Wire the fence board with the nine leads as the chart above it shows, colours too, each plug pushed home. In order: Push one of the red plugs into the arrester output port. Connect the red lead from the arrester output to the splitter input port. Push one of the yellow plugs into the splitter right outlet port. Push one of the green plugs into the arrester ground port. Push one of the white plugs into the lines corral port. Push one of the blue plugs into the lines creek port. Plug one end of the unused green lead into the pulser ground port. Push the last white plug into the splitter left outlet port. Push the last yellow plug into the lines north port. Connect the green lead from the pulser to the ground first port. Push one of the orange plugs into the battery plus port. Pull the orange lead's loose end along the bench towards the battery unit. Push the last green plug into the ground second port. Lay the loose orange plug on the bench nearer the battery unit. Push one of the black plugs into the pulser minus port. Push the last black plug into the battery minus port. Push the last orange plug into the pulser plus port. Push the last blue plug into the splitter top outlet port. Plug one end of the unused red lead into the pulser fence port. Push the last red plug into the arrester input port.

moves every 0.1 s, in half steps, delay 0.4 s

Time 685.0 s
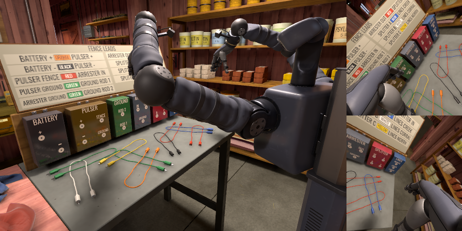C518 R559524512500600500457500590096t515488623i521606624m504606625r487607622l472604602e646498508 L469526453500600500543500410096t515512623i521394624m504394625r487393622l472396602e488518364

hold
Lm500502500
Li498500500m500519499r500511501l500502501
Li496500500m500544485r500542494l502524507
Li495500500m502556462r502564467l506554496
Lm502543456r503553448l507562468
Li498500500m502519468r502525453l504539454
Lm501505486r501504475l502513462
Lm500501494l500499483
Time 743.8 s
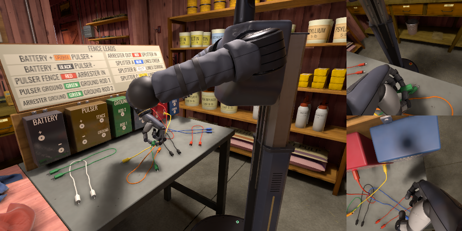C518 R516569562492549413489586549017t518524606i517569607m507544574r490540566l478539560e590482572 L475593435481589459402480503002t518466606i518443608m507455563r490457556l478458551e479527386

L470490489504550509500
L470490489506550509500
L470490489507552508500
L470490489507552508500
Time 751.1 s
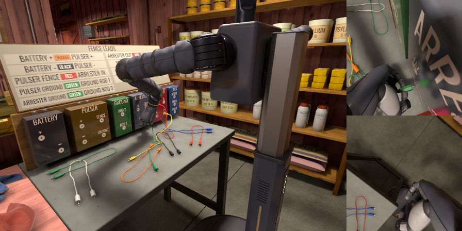C518 R608569572437549439524586545017t518524606i517569607m507544574r490540566l478539560e670482531 L457602527496580559551450570002t517466606i519443608m507455563r490457555l478458551e453517449

L483496515500478502500t505480488i504520487
L480496516500482502500
L478496518500490500500
L483498513500496500500
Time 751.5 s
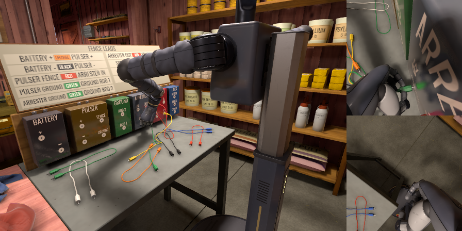C518 R608569572437549439524586545017t518524606i517569607m507544574r490540566l478539560e670482531 L456602528490580559546451574001t515465606i519443607m507455563r490457555l478458551e455518451

L483496511
hold
hold
L493496505t507482490i504518489m500500501r500500501l500500501
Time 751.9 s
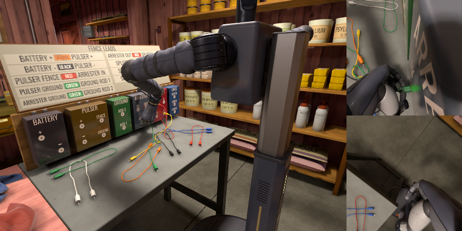C518 R608569571437549439524586545017t518524606i517569607m507544574r490540566l478539560e670482531 L455602529482580557537452580001t513465606i519443607m507455563r490457556l478458551e457519454

L500496498t506493496i502507495m500501505r500501504l500500503
L502496498t504505500i499493499m500502508r500502508l501502506
L503494495500498500500t503508499i498488500m500500506r500502505l501502505
L510482482498490502500t503511501i498487501m500500506r500501504l500501503
L520468463496482501500i498491501m500500504r500500503l500500502e491478494
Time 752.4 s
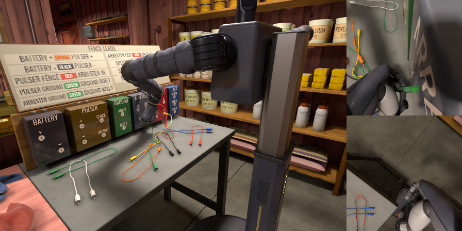C518 R608569571437549439524586545017t518524606i517569607m507544574r490540566l478539560e670482531 L454602529482580557536452580001t513465606i519443608m507455563r490457556l478458551e457519454

L525456442496472501500t501503501i500498500e483470482
L527448420493462503500r500500502l500500502
L527448399491458502500r500500502
L524452388490454500500
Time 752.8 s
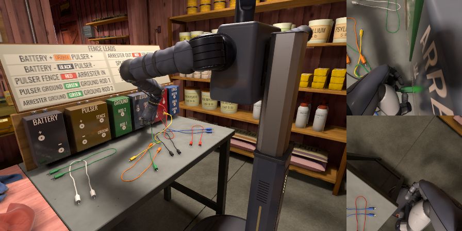C518 R608569572437549439524586545017t518524606i517569607m507544574r490540566l478539560e670482531 L456600527480580556534452581013t516472606i517433607m507456571r490459562l478460556e456518453

L517458381490452500500l501501501
L510462377490452500500
L498468375488448498500
L485474376486444497500
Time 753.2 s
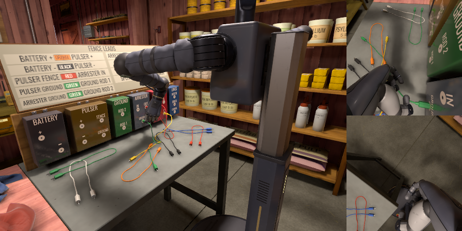C518 R608569572437549439524586545017t518524606i517569607m507544574r490540566l478539560e670482531 L461590511466582545513456589017t517476607i517431608m507457574r490459565l478460558e452511447

L468482379486438497500e481490406
L454488380487434495500e486490393
L443494384488434491500e494492392
L433498390489432492500
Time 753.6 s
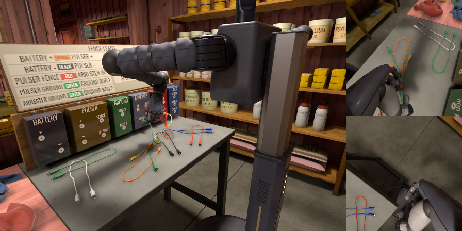C518 R608569572437549439524586545017t518524606i517569607m507544574r490540566l478539560e670482531 L462581484453585524479463590017t517475607i517431608m507457574r490459566l479461559e446509432

L429502393489432492500
L431504391490432490500
L435512390492434488500
L440522389494436489500
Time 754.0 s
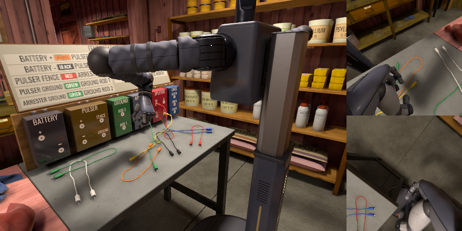C518 R608569572437549439524586545017t518524606i517569607m507544574r490540566l478539560e670482531 L453579457453588493438472574017t517475607i517431608m507457574r490459566l479461559e443506410

L446534388496438489500
L452546390498440489500
L459560393500442490500
L468570401500446490500
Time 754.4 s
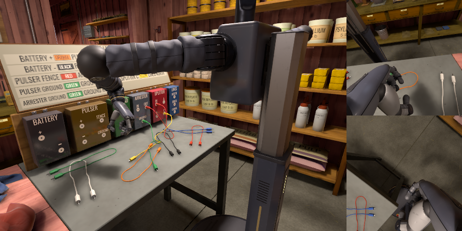C518 R608569572437549439524586545017t518524606i517569607m507544574r490540566l478539560e670482531 L439580432470590467408482535017t517475607i517431608m507457574r490459566l479461559e445507389

L474576421502448490500
L479578443502452492500
L488570469501462494500
L496554489503474496500e497534526
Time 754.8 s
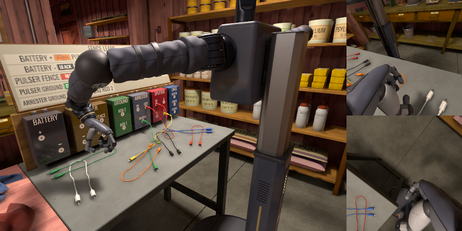C518 R608569572437549439524586545017t518524606i517569607m507544574r490540566l478539560e670482531 L429590407497590458401492490017t517475607i517431608m507457574r490459566l479461559e450510377

L498530498502488498500e498516518
L500510500500496500500
hold
L500498500
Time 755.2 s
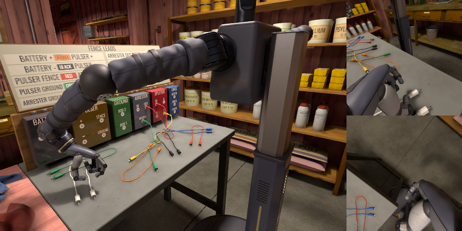C518 R608569572437549439524586545017t518524606i517569607m507544574r490540566l478539560e670482531 L426604395516590460409498458017t517475607i517431608m507457574r490459566l479461559e451519380

hold
hold
hold
hold
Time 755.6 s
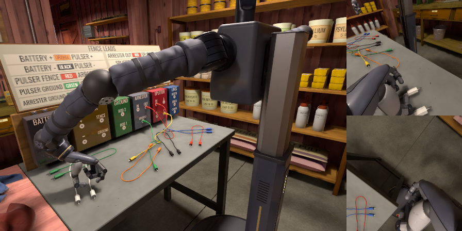C518 R608569572437549439524586545017t518524606i517569607m507544574r490540566l478539560e670482531 L426610394521590463413500450017t517475607i517431608m507457574r490459566l479461559e450522382

hold
L505508497500498500500
L509518494502494500500
L511528494502494500500
L511530494500494500500
L507526497
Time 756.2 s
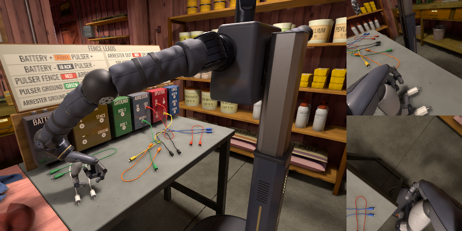C518 R608569572437549439524586545017t518524606i517569607m507544574r490540566l478539560e670482531 L426610394521590463413500450017t517475607i517431608m507457574r490459566l479461559e450522382

L502520500
L500510502
hold
L500500498
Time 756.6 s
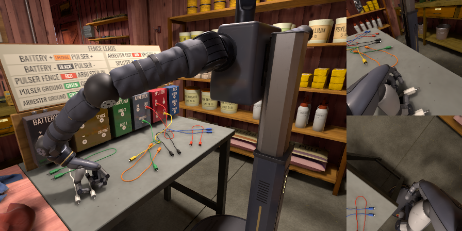C518 R608569572437549439524586545017t518524606i517569607m507544574r490540566l478539560e670482531 L428616393523591464416500446017t517475607i517431608m507457574r490459566l479461559e451524382

hold
hold
hold
Lt500495500i500505500
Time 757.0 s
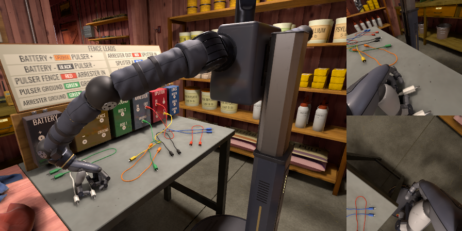C518 R608569572437549439524586545017t518524606i517569607m507544574r490540566l478539560e670482531 L428618393523591464416500446017t517475607i517431607m507457574r490459566l479461559e451526383

hold
Li500505500
Li500505500
Lt500499500i500505500
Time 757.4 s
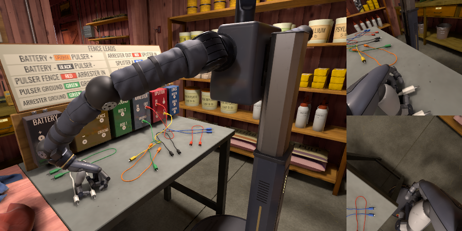C518 R608569572437549439524586545017t518524606i517569607m507544574r490540566l478539560e670482531 L428618393523591464416500446017t517475607i517431607m507457574r490459566l479461559e451526383

Lt500498500i500505500
Lt500497500i500505500
Lt500496500i500505500
Lt500496500i500505500
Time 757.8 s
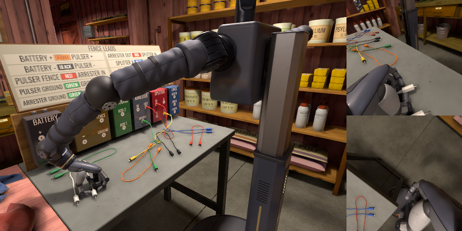C518 R608569572437549439524586545017t518524606i517569607m507544574r490540566l478539560e670482531 L428618393523591464416500446009t517470607i518436608m507457574r490459566l479461559e451526383

Lt501499498i501502498r500500499
Lt501494496i501506496m500500498r500500497l500500498
Lt501489494i502510493m500500497
Lt501488494i502510494m500500497r500500497l501500497
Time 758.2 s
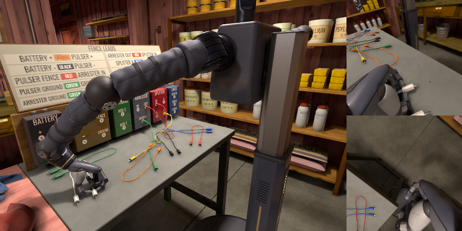C518 R608569572437549439524586545017t518524606i517569607m507544574r490540566l478539560e670482531 L428618393523591464416500446004t517468607i518442608m507457574r490459566l479461559e451526383

Lt501488495i502512494m500500497r500500497
Lm500500497l501499497
Lm500500497r500500497
Lt501488494m500500497r500500497l500500498
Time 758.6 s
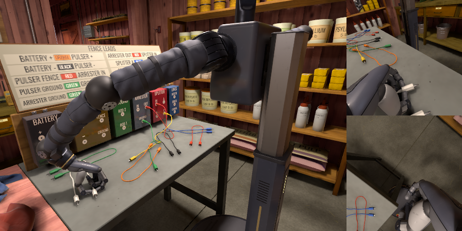C518 R608569572437549439524586545017t518524606i517569607m507544574r490540566l478539560e670482531 L428618393523591464416500446002t518467606i518443607m507456572r490460564l479461558e451526383

Lm500500497l500500498
Lm500500497r500499497l500500498
L500494500500502502500t502483490i504517489m500500497
L500484500500506502500t503480488i505519486m500499498l500499499
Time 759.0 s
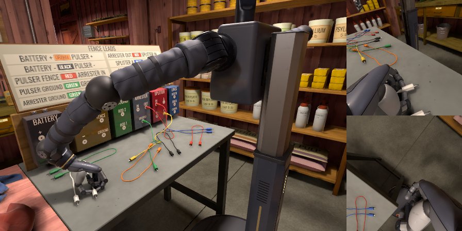C518 R608569572437549439524586545017t518524606i517569607m507544574r490540566l478539560e670482531 L428618393523591464416500446002t518466606i518443608m507456568r490460561l479460555e451526383

L502466502499514504500t503479487i505520486m500499498r499499499l500499499
L503448507497524505500r499499499
L508436522497534505500l500499499
L515432546496542507500
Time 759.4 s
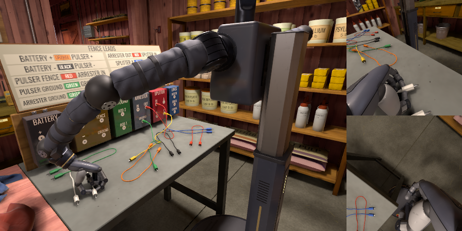C518 R608569572437549439524586545017t518524606i517569607m507544574r490540566l478539560e670482531 L428617393522591464415500447002t517466606i518443608m507456565r491459558l479460553e451525383

L522440568496548511500
L529452584498552512500
L534464593498552512500
L533472597499550512500e480490545
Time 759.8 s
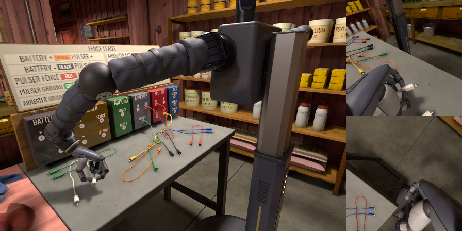C518 R608569572437549439524586545017t518524606i517569607m507544574r490540566l478539560e670482531 L428607395512591460407496462002t518466606i518443608m507455563r490458557l479459552e451517377

L533478597502550511500e478490557
L533480595502552511500e479492563
L535484595504552511500
L535488595506550511500
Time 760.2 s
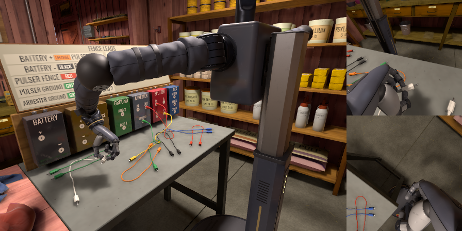C518 R608569572437549439524586545017t518524606i517569607m507544574r490540566l478539560e670482531 L434596415484590459401485504002t518466606i518443608m507455563r490458557l478458551e449512379

L533488597506550511500
L531488596508552510500
L531488594509552508500
L534488593509550508500
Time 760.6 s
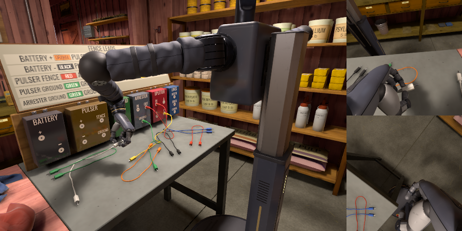C518 R608569572437549439524586545017t518524606i517569607m507544574r490540566l478539560e670482531 L441592436462588471412476541002t518466606i518443608m507455563r490458557l478458551e445510392

L533488595511550508500e502490578
L531486594513552507500
L529484594511552506500
L531484594511552504500
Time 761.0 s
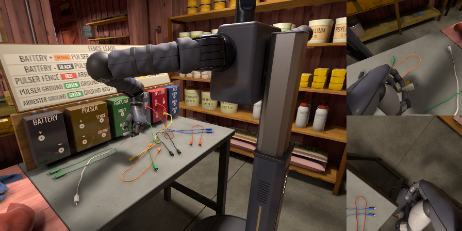C518 R608569572437549439524586545017t518524606i517569607m507544574r490540566l478539560e670482531 L447589458449586493436467569002t518466606i518443608m507455563r490458557l478458551e443510409

L528484590512548502500
L526484581512544502500
L520488568510538502500
L516490550508528500500
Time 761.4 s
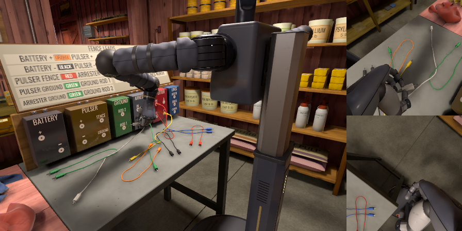C518 R608569572437549439524586545017t518524606i517569607m507544574r490540566l478539560e670482531 L454586480447582521468458585002t518466606i518443608m507455563r490458557l478458551e444509426

L508494530506518499500
L503496513
hold
L500500498500500500500
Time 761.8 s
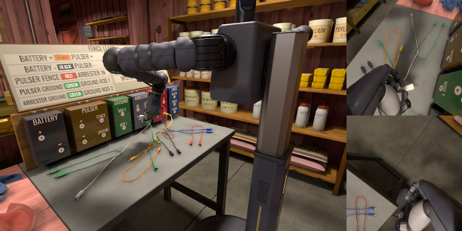C518 R608569572437549439524586545017t518524606i517569607m507544574r490540566l478539560e670482531 L459583497456579542496451587002t518466606i518443608m507455563r490458557l478458551e447507436

Lt503480488i505521485r500499499
hold
hold
L500500498
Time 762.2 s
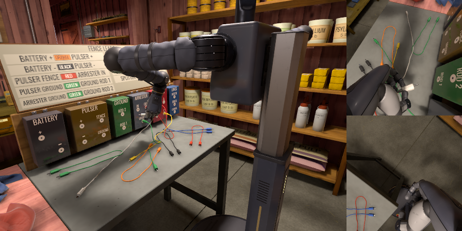C518 R608569572437549439524586545017t518524606i517569607m507544574r490540566l478539560e670482531 L460582500459578546501450586002t518466606i518443608m507455563r490458557l478458551e447507438

hold
hold
hold
B500500497
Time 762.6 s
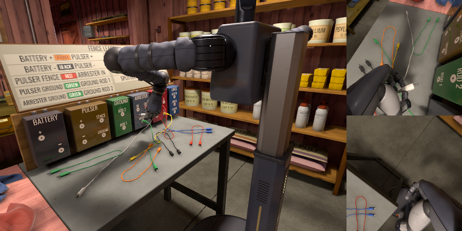C518 R608569572437549439524586545017t518524606i517569607m507544574r490540566l478539560e670482531 L460582500458578546501450586002t518466606i518443608m507455563r490457556l478458551e447507438

B500500489
B500500476
L502500500 B500500463
R504500499 B500500452
L504500503 B500500443
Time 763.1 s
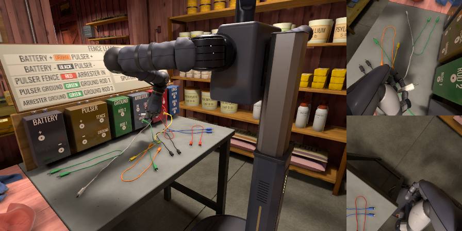C518 R608569572437549440524586545017t518524606i517569607m507544574r490540566l478539560e671482531 L461582501459578546501450586002t518466606i519443608m507455563r490457556l478458551e447507438

B500500436
R502500500 B500500430
B500500426
R500500498 B500500423
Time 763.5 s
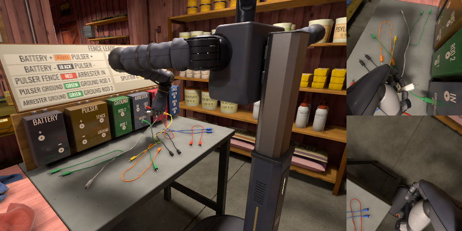C518 R624569566430549447529586541017t518524606i517569607m507544574r490540566l478539560e679482521 L469582514465578551512450586002t518466606i519443608m507455563r490457556l478458551e447507451

R500500498 B500500423
B500500425
B500500430
B500500436
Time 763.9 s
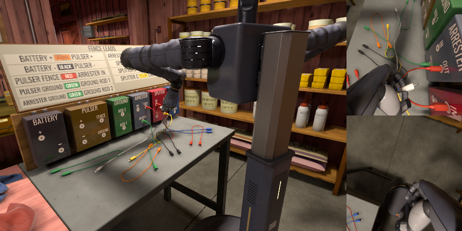C518 R650569553421549464537586534017t518524606i517569607m507544574r490540566l478539560e693482497 L487582535476578557530450581002t518466606i519443608m507455563r490457556l478458551e452507477

B500500444
B500500454
R498500502 B500500465
L498500500 B500500476
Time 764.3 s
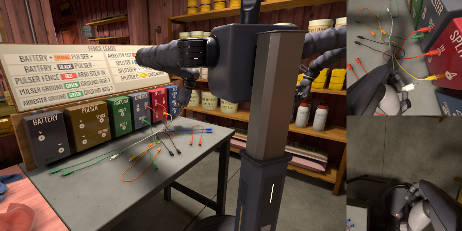C518 R672569534415549482544586525017t518524606i517569607m507544574r490540566l478539560e703482469 L510582552489578561547450573002t518466606i519443608m507455563r490457556l478458551e463507504

L496500499 B500500488
R498498502
hold
hold
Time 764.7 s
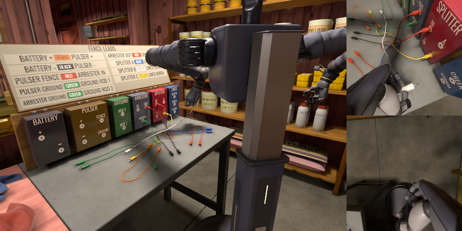C518 R683569520413549493547586519017t518524606i517569607m507544574r490540566l478539560e705482451 L524582560497578562556450566002t518466606i519443608m507455563r490457556l478458551e473507520

hold
R500500500
hold
hold
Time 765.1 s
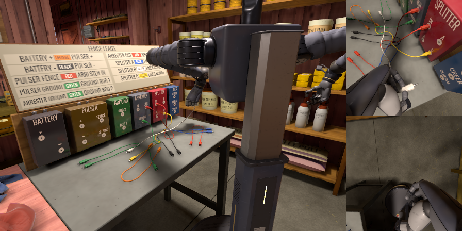C518 R684569519413549494547586518017t518524606i517569607m507544574r490540566l478539560e705482448 L525582560498578562557450565002t518466606i519443608m507455563r490457556l478458551e475507522

L494514509
L490532520
L484548529
L480558539
L472566547500498500500
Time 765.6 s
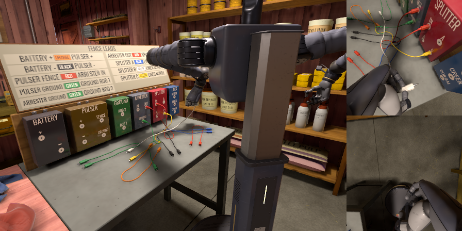C518 R684569519413549494547586518017t518524606i517569607m507544574r490540566l478539560e705482448 L525582560498578562557450565002t518466606i519443608m507455563r490457556l478458551e475507522

L466566552
L461556549
L458542544
L462524535
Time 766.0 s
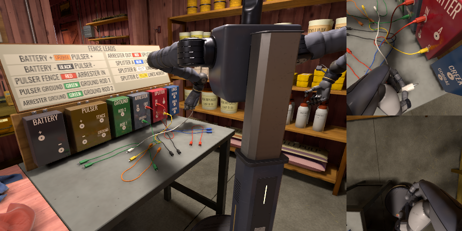C518 R684569519413549494547586518017t518524606i517569607m507544574r490540566l478539560e705482448 L522592567498579562557450565002t518466606i519443608m507455563r490457556l478458551e476512522

L470512524
L483504513t502480489
hold
hold
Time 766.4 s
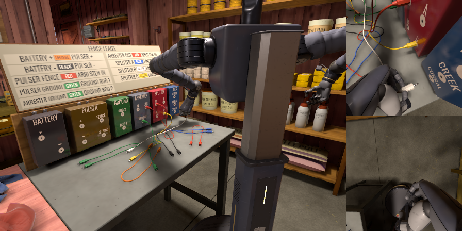C518 R684569519413549494547586518017t518524606i517569607m507544574r490540566l478539560e705482448 L514604578497579562556450566001t518466606i519444608m507455563r490457556l478458551e478518522

hold
hold
hold
L493498505496500497500
